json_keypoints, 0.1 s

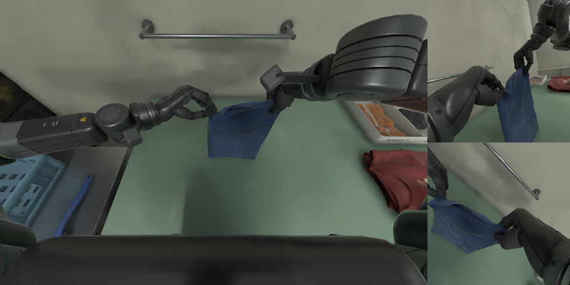R 371 -158 300, 10 0 -100, 99 8 10, 0, tips 15 46 121, 20 58 126, 4 55 125, -13 51 122, -28 53 109. L 371 12 290, 12 -80 -58, -58 42 -70, 0, tips 16 -47 122, 21 -59 126, 4 -53 125, -13 -51 121, -27 -53 110. Base. Head 0 54. Camera 82 0 574, 55 0 -83, 0 -100 0
{"right": {"points": [359.6, -157.8, 419.1, 361.1, -158.7, 298.7, 381.0, -157.2, 300.6], "thumb": [15.3, 46.3, 121.4], "index": [20.0, 57.7, 125.5], "middle": [3.7, 54.6, 124.6], "ring": [-12.8, 51.2, 122.0], "little": [-27.8, 52.7, 109.4]}, "left": {"points": [356.2, 108.0, 359.4, 364.8, 15.7, 282.5, 376.4, 7.3, 296.5], "thumb": [15.9, -47.0, 121.8], "index": [20.6, -59.0, 125.7], "middle": [3.6, -52.8, 124.5], "ring": [-12.6, -51.0, 121.4], "little": [-27.3, -53.1, 109.6]}, "base": [0.0, 0.0, 0.000], "head": [0.001, 0.948]}

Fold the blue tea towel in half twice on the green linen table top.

{"right": {"points": [359.9, -157.9, 419.0, 361.3, -159.0, 298.6, 381.2, -157.4, 300.5], "thumb": [18.8, 66.2, 111.2], "index": [19.6, 40.6, 118.5], "middle": [4.1, 48.5, 121.4], "ring": [-12.8, 51.6, 122.1], "little": [-27.7, 53.1, 109.4]}, "left": {"points": [355.7, 108.0, 359.7, 364.4, 15.8, 282.7, 376.0, 7.4, 296.7], "thumb": [18.5, -67.5, 110.8], "index": [20.2, -41.9, 118.9], "middle": [4.3, -46.6, 121.2], "ring": [-12.6, -51.6, 121.4], "little": [-27.4, -53.6, 109.6]}, "base": [0.0, 0.1, 0.000], "head": [-0.001, 0.948]}
